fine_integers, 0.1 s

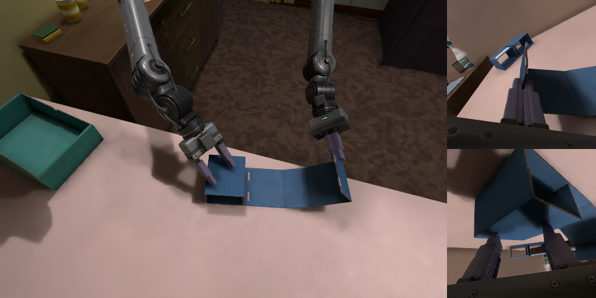R 574 -78 87, 47 55 -69, -77 64 0, 60. L 518 229 106, 98 13 -13, 1 -74 -67, 3. Base. Camera 856 -46 641, -53 -5 -84, -8 100 0
57419,-7789,8671,-10075,21476,4272,5957,51797,22863,10588,-19243,6099,-15977,298,0,0,0

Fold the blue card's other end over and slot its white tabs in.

56751,-7935,7394,-10169,21727,4221,5957,51563,20219,12483,-16886,8183,-15506,550,5,3,-1
